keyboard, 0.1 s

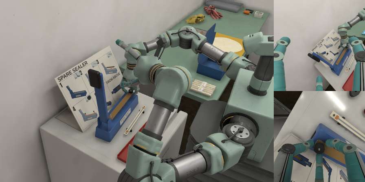R 20 870 1179, 0 100 1, -36 1 -93, 34, tips 0 -24 147, 22 13 147, -22 13 147. L 15 449 770, -44 26 86, 88 -3 47, 142, tips 0 82 147, 71 -41 147, -71 -41 147. Base. Camera 968, 4 59 80, 100 -6 0

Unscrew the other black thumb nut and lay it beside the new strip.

R> x11 thumb 0 2 0 index -1 -1 0 middle 1 -1 0
